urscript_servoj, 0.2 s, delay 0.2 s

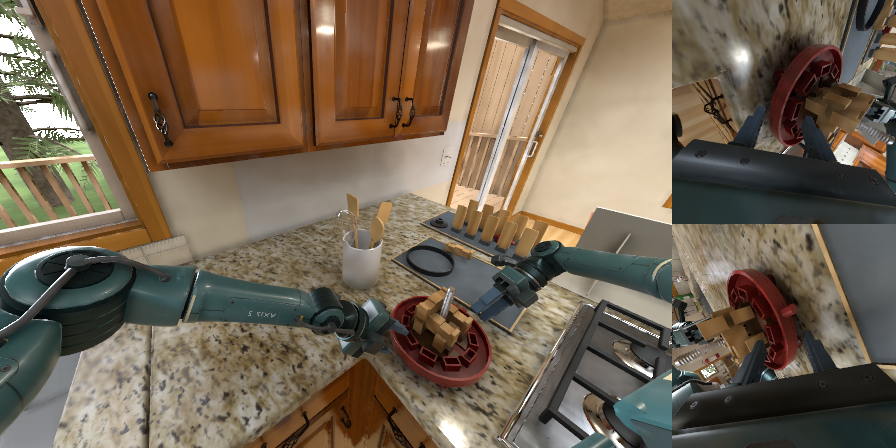R joints 90 81 -120 63 150 -85 -33, 368 -494 68, 3 74 -67, -1 -67 -74, 52. L joints 93 -7 -119 84 -78 15 -96, 374 -245 69, -2 -73 -68, -1 -68 73, 52. Torso joints 487. Base. Camera 116 -28 528, 83 -28 -48, -31 -95 0
servoj([1.5687, 1.4113, -2.0953, 1.1011, 2.6114, -1.4842, -0.5772]) # right
rq_move(133) # right
servoj([1.6190, -0.1296, -2.0714, 1.4721, -1.3691, 0.2555, -1.6793]) # left
rq_move(134) # left
set_torso([0.487])
set_base([0.000, 0.000, 0.0000])

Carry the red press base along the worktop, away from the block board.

servoj([1.5644, 1.4144, -2.0960, 1.1165, 2.6109, -1.4692, -0.5742]) # right
servoj([1.6098, -0.1373, -2.0734, 1.4579, -1.3704, 0.2561, -1.6836]) # left
set_base([0.000, 0.000, -0.0001])
